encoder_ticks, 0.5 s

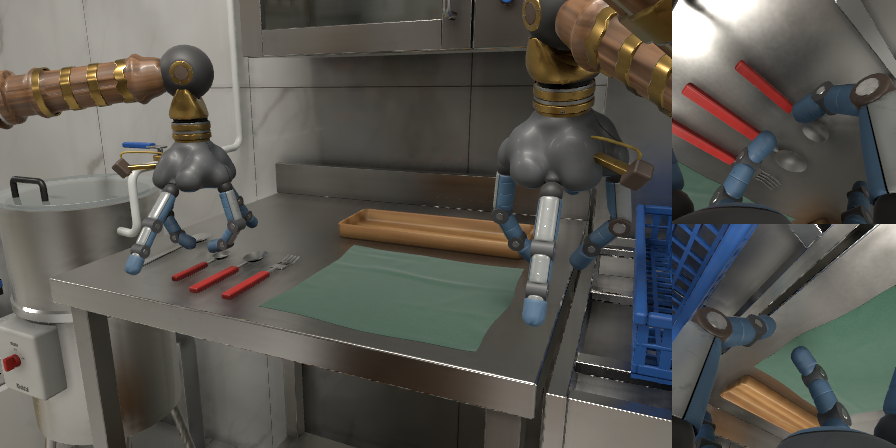R joints 79 51 -91 127 47 -101 -51, 578 -340 98, 26 0 -97, 1 100 0, 30, tips 0 -25 179, 146 0 157, 0 25 179, -146 0 157. L joints 57 60 -98 116 59 -96 -31, 569 205 34, 0 0 -100, 0 100 0, 29, tips 0 24 163, 146 0 158, 0 -24 163, -140 0 163. Torso joints 425. Camera -116 -412 321, 85 45 -27, 46 -89 -3
2948,2627,1016,3495,2578,904,1469,30,0,-25,179,146,0,157,0,25,179,-146,0,157,2698,2729,935,3366,2724,950,1696,29,0,24,163,146,0,158,0,-24,163,-140,0,163,425

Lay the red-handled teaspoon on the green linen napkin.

2946,2627,1017,3493,2578,904,1469,30,0,-25,178,146,0,158,0,25,178,-146,0,158,2705,2703,898,3329,2686,988,1675,29,0,24,163,146,0,158,0,-24,162,-146,0,157,425
